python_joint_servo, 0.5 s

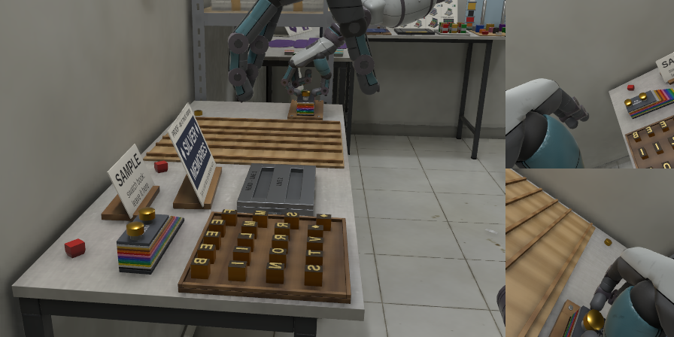R joints 97 86 -87 116 56 -45 43, 634 -478 66, 0 -1 -100, 100 2 0, 15, tips 23 32 133, 26 81 135, 9 54 80. L joints 61 95 -24 127 72 -70 50, 580 469 291, 0 0 -100, -98 -20 0, 119, tips 22 14 152, 30 -130 154, 6 -130 154. Torso joints 441. Base. Camera 545 1114 415, 14 -93 -34, -99 -15 0
right.servo_j([1.693, 1.509, -1.516, 2.028, 0.973, -0.789, 0.750])
right.gripper.move(0.015)
right.move_thumb(0.023, 0.032, 0.133)
right.move_index(0.026, 0.081, 0.135)
right.move_middle(0.009, 0.054, 0.080)
left.servo_j([1.060, 1.662, -0.413, 2.215, 1.263, -1.227, 0.871])
left.gripper.move(0.119)
left.move_thumb(0.022, 0.014, 0.152)
left.move_index(0.030, -0.130, 0.154)
left.move_middle(0.006, -0.130, 0.154)
torso.move(0.441)
base.move(0.000, 0.000, 0.000)

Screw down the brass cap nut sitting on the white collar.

right.servo_j([1.683, 1.501, -1.488, 1.885, 1.573, -0.666, -0.177])
right.gripper.move(0.014)
right.move_thumb(0.024, 0.034, 0.133)
right.move_index(0.026, 0.083, 0.135)
right.move_middle(0.009, 0.054, 0.091)
